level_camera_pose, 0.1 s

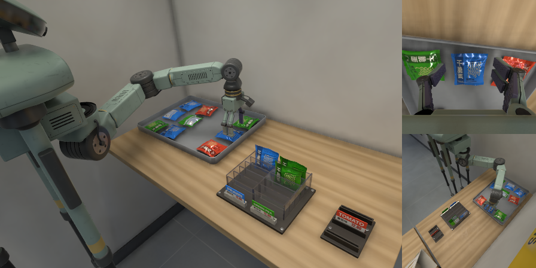R 73 561 929, -1 100 0, -59 -1 -80, 96. Base. Camera 1438, -7 53 85, 99 12 0
R518640482499600500441499420096 B500500500

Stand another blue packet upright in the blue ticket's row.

R518641482499600500440499420092
